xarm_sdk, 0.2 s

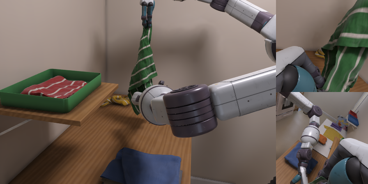R 705 -277 590, -4 1 -100, -5 100 1, 0, tips 20 46 154, 30 61 154, 6 60 154. L 673 -202 184, -21 -80 -56, -96 28 -2, 0, tips 21 -47 154, 31 -63 155, 6 -62 155. Base. Camera 468 974 669, 20 -92 -33, -97 -23 4
right.set_servo_cartesian([704.8, -277.0, 590.3, 179.2, -2.4, -176.9])
right.set_gripper_position(0)
right.move_thumb(20.1, 46.4, 153.7)
right.move_index(29.8, 61.3, 154.5)
right.move_middle(6.3, 60.2, 154.2)
left.set_servo_cartesian([673.0, -202.2, 184.5, -177.5, -55.6, -108.1])
left.set_gripper_position(0)
left.move_thumb(20.7, -47.2, 154.1)
left.move_index(30.7, -62.8, 155.0)
left.move_middle(5.9, -61.9, 155.2)
base.move(0.0, 0.0, 0.0)

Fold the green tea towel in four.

right.set_servo_cartesian([704.2, -277.9, 589.3, 178.3, -2.8, -185.9])
right.move_thumb(23.3, 62.7, 147.8)
right.move_index(29.4, 50.2, 150.4)
right.move_middle(6.5, 55.8, 151.9)
left.set_servo_cartesian([670.6, -197.9, 185.2, -176.7, -54.6, -107.7])
left.set_gripper_position(3)
left.move_thumb(22.7, -64.8, 148.3)
left.move_index(29.3, -50.9, 150.3)
left.move_middle(6.5, -56.3, 152.7)
